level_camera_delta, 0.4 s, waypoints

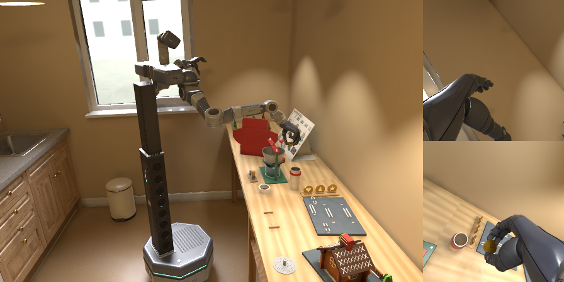R 403 631 1529, 0 100 0, 99 0 -13, 21, tips 14 28 124, 24 64 126, 5 63 125, -10 43 56, -22 42 51. L -90 343 2490, 51 64 57, -43 76 -48, 96, tips 15 12 123, 21 -106 124, 4 -106 125, -13 -107 122, -28 -104 102. Base. Camera 942, -1 37 93, 100 4 0

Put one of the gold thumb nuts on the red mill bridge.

R500501500500500500486t502521494i498487496m501492496r500499500l501499501 L500500500500500500500 B513552444
